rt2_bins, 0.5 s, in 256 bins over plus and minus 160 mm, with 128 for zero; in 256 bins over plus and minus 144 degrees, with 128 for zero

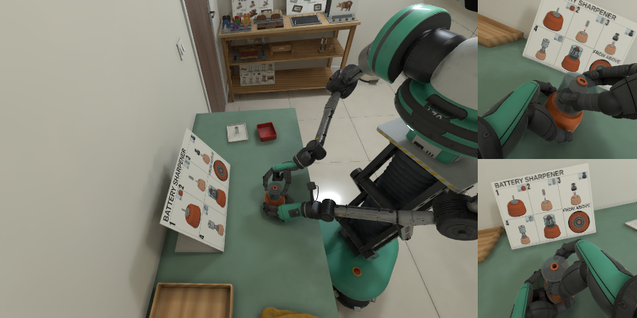R 428 -183 97, 53 46 -71, 65 -76 0, 51, tips 15 13 125, 24 77 125, 6 79 125, -9 40 59, -21 39 53. L 428 -173 22, 8 -82 -57, -100 -10 0, 80, tips 15 2 125, 24 -92 125, 6 -94 125, -10 -41 57, -21 -40 52. Base. Camera 666 231 860, -17 -63 -76, -92 37 -10

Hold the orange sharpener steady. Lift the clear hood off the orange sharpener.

0 128 128 152 128 128 128 160 128 128 128 128 128 128 128 128 128 127 129 127 128 129 127 128 128 128 128 128 128 83 128 128 128 128 128 128 128 128 128 128 127 127 128 128 128 128 128 128
